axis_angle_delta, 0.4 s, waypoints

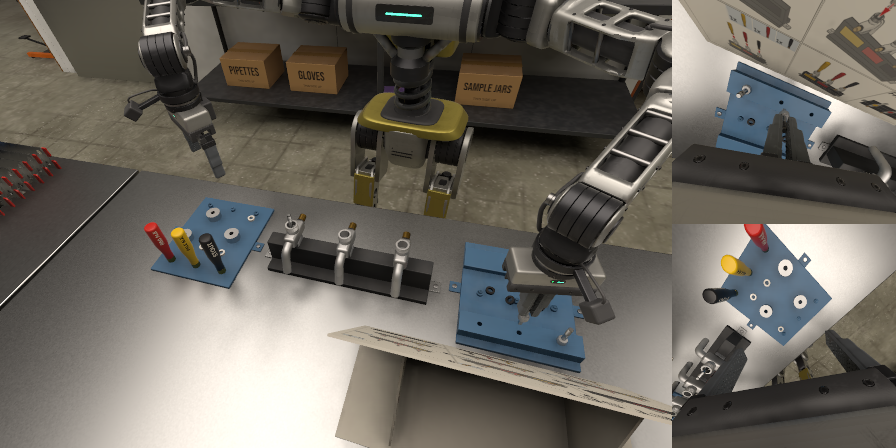R 454 -303 1056, 0 0 -100, -47 -88 0, 110. L 512 343 957, 0 0 -100, 29 -96 0, 7. Base. Camera 896 223 1498, -60 -33 -73, -40 91 -8

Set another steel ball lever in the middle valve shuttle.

right position: 0.0 0.0 0.0; rotation: 0.51 -0.18 0.84 0.2
left position: -0.8 -9.3 6.1; rotation: 0.10 0.91 -0.40 0.1; gripper: 0.0
base: 0.0 0.0 0.0
